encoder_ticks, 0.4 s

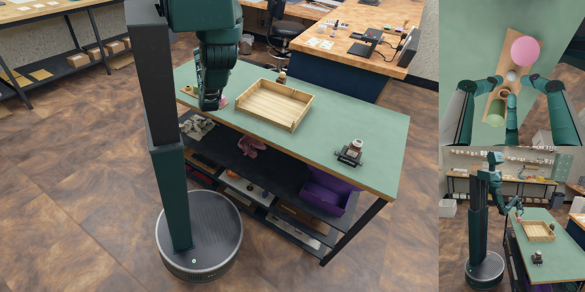R joints -83 26 98 -33 -98 -134, 195 442 69, 0 0 -100, -91 -42 0, 36, tips 0 -27 152, 23 13 152, -23 13 152. Torso joints 664. Base. Camera -137 -664 764, 24 67 -70, 95 -30 4
1105,2339,3163,1667,929,520,36,0,-27,152,23,13,152,-23,13,152,664,0,0,2048

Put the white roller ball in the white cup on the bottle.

1106,2310,3112,1672,997,562,27,0,-20,152,20,11,152,-19,11,152,664,0,0,2048
